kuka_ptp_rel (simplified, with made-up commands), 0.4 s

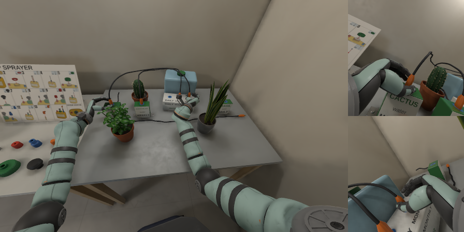R joints 45 -2 11 77 -57 -60 161, 715 -301 102, 98 -11 -18, -11 -99 5, 24, tips 12 21 105, 20 57 105, 6 58 105. L joints 48 14 8 66 94 -40 11, 726 144 107, 34 -92 -20, -92 -29 -26, 22, tips 13 -22 104, 20 -57 105, 6 -57 105. Torso joints 163. Base. Head -16 34. Camera 200 -24 516, 65 -23 -73, -27 -96 7

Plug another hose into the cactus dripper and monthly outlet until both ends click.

R: PTP_REL {A1 1.62, A2 0.03, A3 0.32, A4 -1.34, A5 -0.03, A6 -0.35, A7 0.02}
R: GRIP(23.3)
L: PTP_REL {A1 -0.02, A2 0.00, A3 -0.01, A4 0.05, A5 -0.03, A6 0.01, A7 0.04}
L: GRIP(21.5)
